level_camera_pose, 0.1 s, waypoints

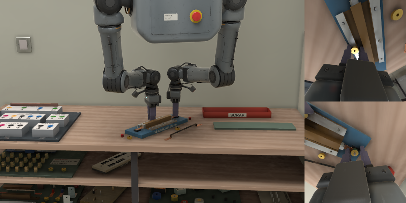R 114 668 2191, 0 100 1, 8 -1 100, 32. L -8 669 2110, 0 100 0, 27 0 -96, 26. Base. Camera 713, 0 27 96, 100 1 0
R528667798500600501508499600032 L498667777500600500527500404026 B500500500

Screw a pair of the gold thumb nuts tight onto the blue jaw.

R529667798500600500465500594032 L499667777500600500566500425026
